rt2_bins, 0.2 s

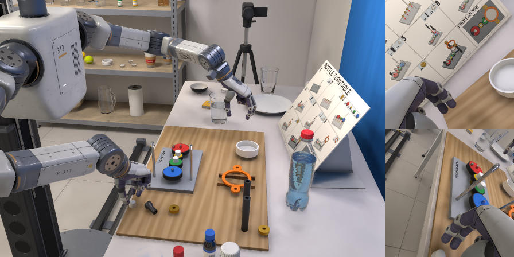R 348 -199 45, 0 0 -100, 31 95 0, 27, tips 15 26 124, 23 68 125, 6 68 125, -10 40 66, -22 39 59. L 620 238 102, 0 0 -100, -99 10 0, 50, tips 15 -14 124, 24 -80 125, 7 -80 126, -10 -40 66, -21 -39 60. Camera 632 -1004 689, -13 88 -46, 99 14 0

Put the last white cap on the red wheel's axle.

0 128 128 125 128 128 128 182 128 128 128 128 128 128 128 128 128 128 128 128 128 128 128 128 128 128 128 128 128 120 128 128 128 128 128 128 128 128 128 128 128 128 128 128 128
